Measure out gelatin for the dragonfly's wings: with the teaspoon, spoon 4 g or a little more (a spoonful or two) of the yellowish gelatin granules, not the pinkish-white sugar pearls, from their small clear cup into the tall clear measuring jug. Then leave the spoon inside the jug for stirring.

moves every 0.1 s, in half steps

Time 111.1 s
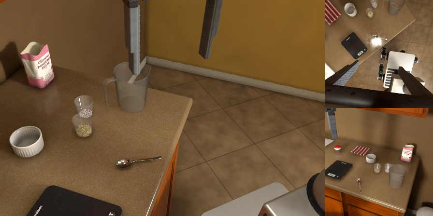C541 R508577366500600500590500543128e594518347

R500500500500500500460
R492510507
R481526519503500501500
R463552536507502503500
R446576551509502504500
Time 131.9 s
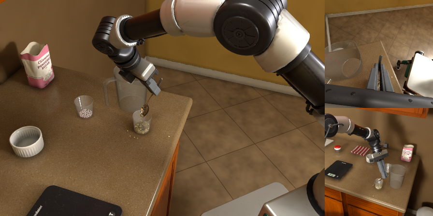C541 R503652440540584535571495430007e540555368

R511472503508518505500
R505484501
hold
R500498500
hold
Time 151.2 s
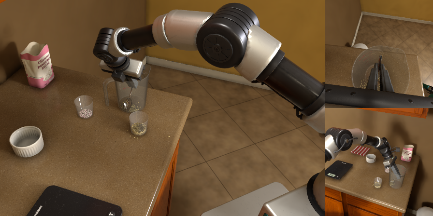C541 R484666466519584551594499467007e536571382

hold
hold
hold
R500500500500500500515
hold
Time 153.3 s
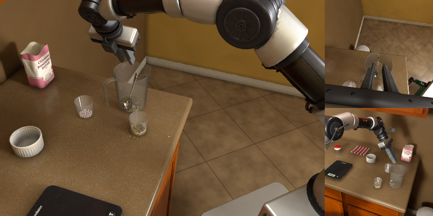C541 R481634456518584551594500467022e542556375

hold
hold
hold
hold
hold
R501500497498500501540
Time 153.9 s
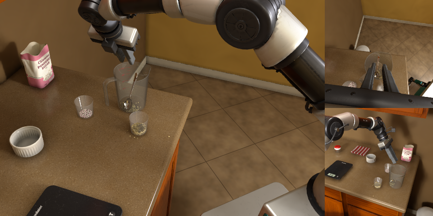C541 R481634456518584551594500467022e541556375

R507502480492496502540
R514504457481494507540
R523516426468490510540
R531528404459488513523
R534552393453486512500
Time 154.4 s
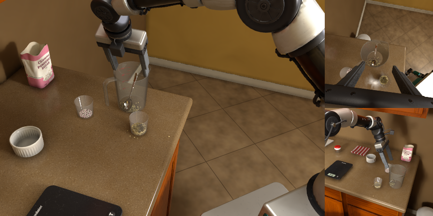C541 R485638443510593536596500473088e548548375

R533572399453486512500
R526594412458488511500
R521606429463490508500
R516598449471492506500
R510580466479494503500
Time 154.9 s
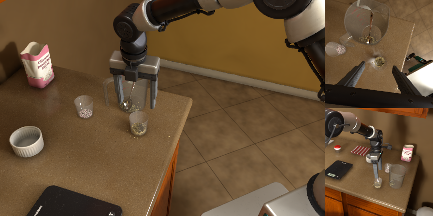C541 R490657427502599511598500481088e555545380

R505550481
hold
hold
hold
hold
hold
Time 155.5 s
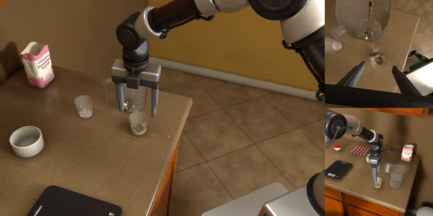C541 R490661426502600507598500482088e555547382

hold
hold
hold
hold
hold
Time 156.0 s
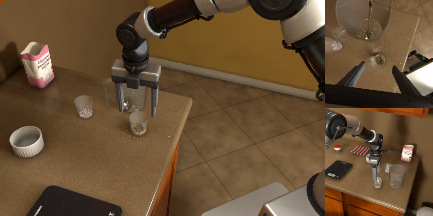C541 R490661426502600507598500482088e555547382

hold
hold
hold
hold
hold
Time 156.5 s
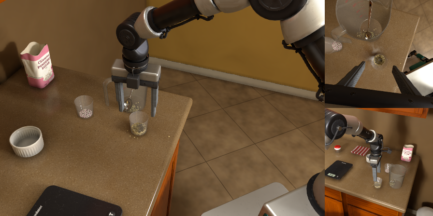C541 R490661426502600507598500482088e555547382

hold
hold
hold
hold
hold
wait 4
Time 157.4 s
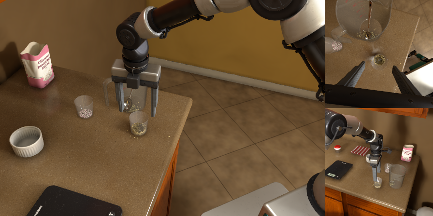C541 R490661426502600507598500482088e555547382

hold
hold
hold
hold
hold
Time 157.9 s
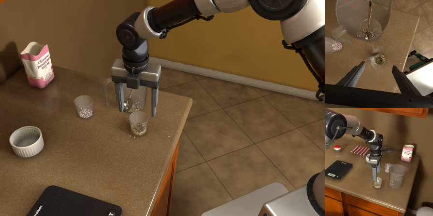C541 R490661426502600507598500482088e555547382

hold
hold
hold
hold
hold
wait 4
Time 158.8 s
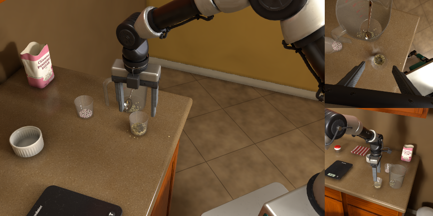C541 R490661426502600507598500482088e555547382

hold
hold
hold
hold
hold
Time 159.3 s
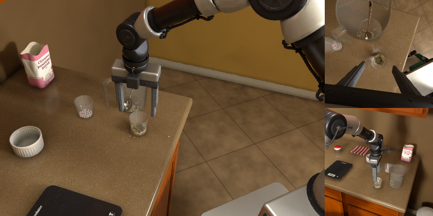C541 R490661426502600507598500482088e555547382

hold
hold
hold
hold
hold
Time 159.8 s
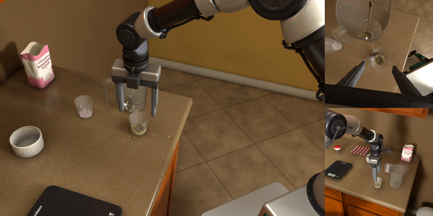C541 R490661426502600507598500482088e555547382

R502506503506500499500
R503514505515500498500
R502524508526500496500
R503530510534500494500
R503532512535500493500
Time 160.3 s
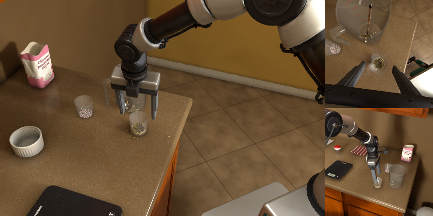C541 R491665427504598522598500481088e552546377

R503534512535500493500
R502534508527500495500
R501534506520498498500
R500528504
R499522503
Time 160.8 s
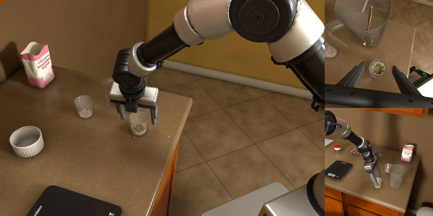C541 R491672429506593537598500482088e544549369

R500514500502500499500
hold
hold
hold
hold
hold
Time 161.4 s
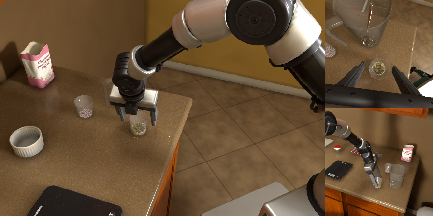C541 R491673429507593537598500482088e543550368

hold
hold
hold
hold
hold
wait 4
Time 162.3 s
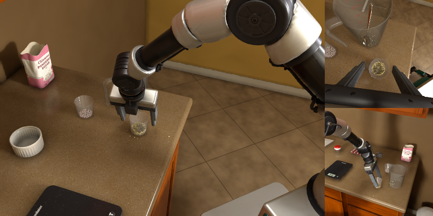C541 R491673429507593537598500482088e543550368

hold
hold
hold
hold
hold
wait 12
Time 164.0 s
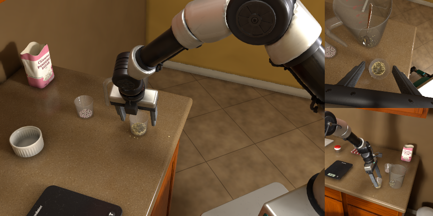C541 R491673429507593537598500482088e543550368

hold
hold
hold
hold
hold
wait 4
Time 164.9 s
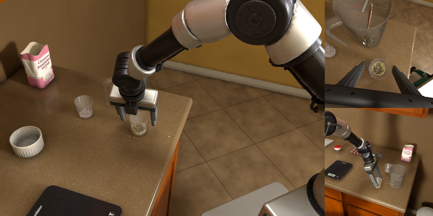C541 R491673429507593537598500482088e543550368

hold
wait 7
R500500500500500500471
hold
hold
hold
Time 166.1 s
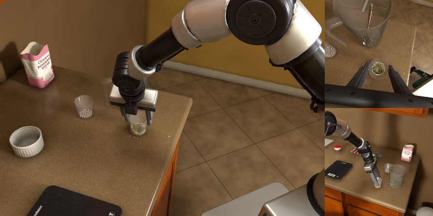C541 R491673429507593537598500482061e543550368

R493492500500498500497
R480478498500494500500
R451470497500488500500
R419468493500478500500
R393476489500470500500e479532515
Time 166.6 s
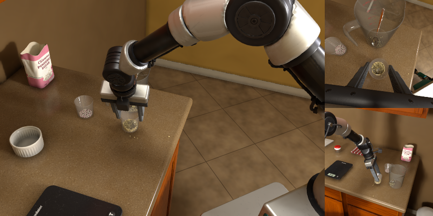C541 R482669428504593538600500491060e543551369

R381484488500466500500
R376494488500464500500
R374502489500464500500
R380512490500466500500
R390524491501468502500
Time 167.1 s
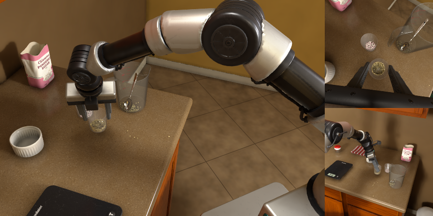C541 R456668425495593537599499516060e535563372

R414530493499476503500
R445528493499484503500
R473520498
hold
hold
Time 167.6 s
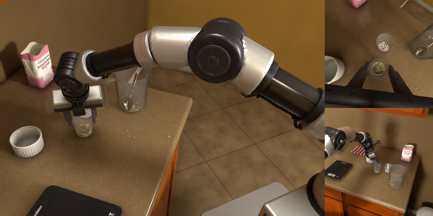C541 R447673424491593536597500525060e530573373

R497502499
hold
R500500500
hold
hold
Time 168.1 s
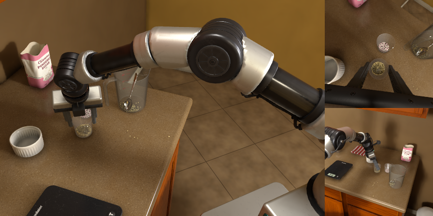C541 R446673424490593536597500525060e530574373

hold
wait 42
R500500500500500500522
hold
hold
hold
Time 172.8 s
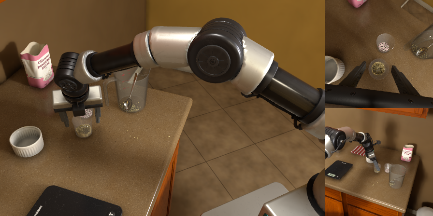C541 R446673424490593536597500525082e530573373

R499496498
R501482495
R502460492
R504436491
R505420490
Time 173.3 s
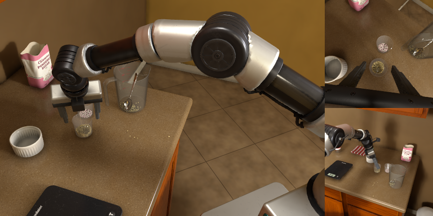C541 R447666423490593536597500525082e532570372

R520414486
R529420483
R532434483
R525454487
R514476492
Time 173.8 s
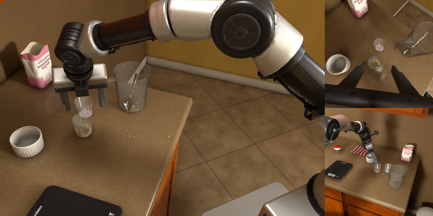C541 R452652420490593536597501525082e538558369

R507490496
hold
hold
hold
hold
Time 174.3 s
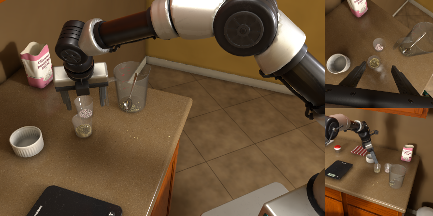C541 R452651420490593536597500525082e539556369

hold
hold
hold
hold
hold
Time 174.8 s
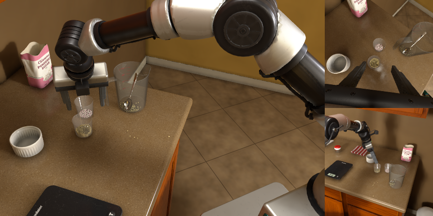C541 R452651420490593536597500525082e539556369

done
